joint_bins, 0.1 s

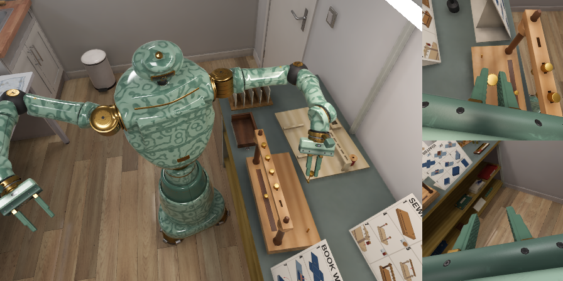R joints 64 126 -58 115 -43 50 -64, 364 -495 392, 77 36 -53, 42 -91 0, 46. L joints 102 77 -86 102 -101 73 -30, 528 371 304, 51 -34 -79, -56 -83 0, 16. Torso joints 374. Base. Camera 881 -133 1173, -58 22 -79, 40 91 -4

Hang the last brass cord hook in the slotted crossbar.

128 128 128 128 128 128 128 108 130 118 130 129 122 131 139 20 128 128 128 128
